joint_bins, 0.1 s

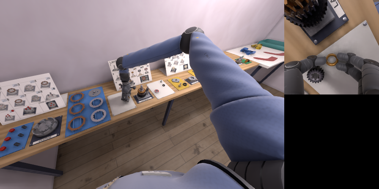R joints 99 16 -115 93 -66 8 11, 768 16 809, -3 1 -100, -91 40 3, 26, tips 0 -26 158, 15 23 160, -15 23 160. Torso joints 661. Camera 138 -17 1479, 70 -12 -71, -17 -99 0

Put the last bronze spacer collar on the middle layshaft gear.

129 128 129 128 127 129 128 18 128 128 128 128 128 128 128 128 128 128
